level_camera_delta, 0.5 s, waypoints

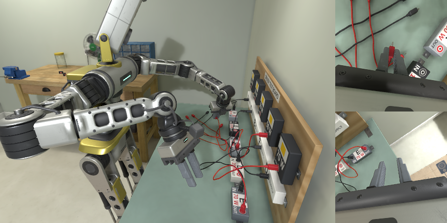R 59 391 403, 39 88 -27, -57 0 -82, 27. L 262 557 1050, -9 88 47, 98 0 19, 12. Base. Camera 1474, -1 44 90, 100 3 0

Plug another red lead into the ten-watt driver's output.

R500500500 L526424469436487484488 B500500500
